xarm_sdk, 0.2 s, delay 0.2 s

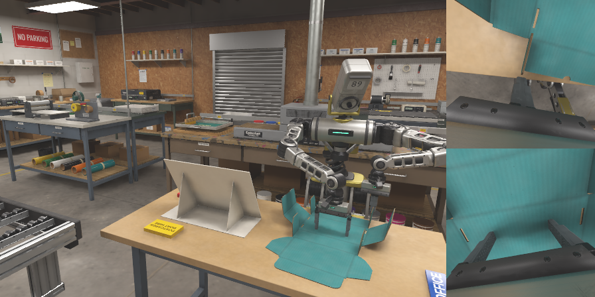R 496 21 15, 0 0 -100, -9 -100 0, 110. L 312 173 59, 5 -1 -100, -15 -99 1, 0. Base. Camera 1745 100 638, -89 -40 -23, -41 91 0
right.set_servo_cartesian([495.5, 21.3, 14.8, 180.0, -0.3, -5.2])
right.set_gripper_position(848)
left.set_servo_cartesian([311.7, 173.0, 58.8, 179.6, -2.9, -8.3])
left.set_gripper_position(0)
base.move(0.0, 0.0, 0.0)

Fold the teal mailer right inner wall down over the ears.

right.set_servo_cartesian([495.5, 21.3, 0.8, 180.0, -0.2, -5.2])
right.set_gripper_position(850)
left.set_servo_cartesian([318.6, 174.7, 57.6, 179.6, -2.8, -8.4])
